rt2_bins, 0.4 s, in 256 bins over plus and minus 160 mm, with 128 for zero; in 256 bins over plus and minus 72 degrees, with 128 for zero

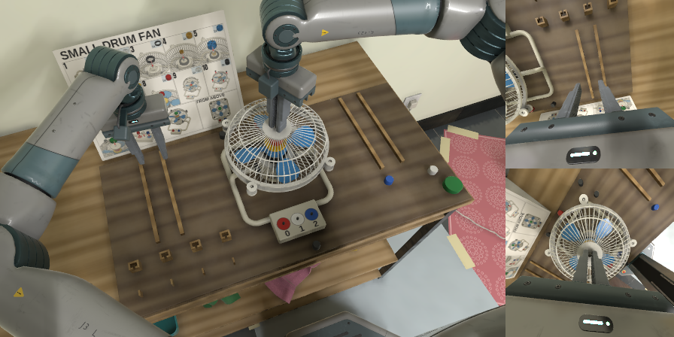R 601 53 217, -1 0 -100, -87 -50 0, 9. L 662 334 151, 0 0 -100, 8 100 0, 42. Base. Camera 150 250 849, 49 -15 -86, -33 -94 -2

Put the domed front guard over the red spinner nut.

0 129 128 121 128 128 128 254 128 128 128 128 128 128 171 128 128 128
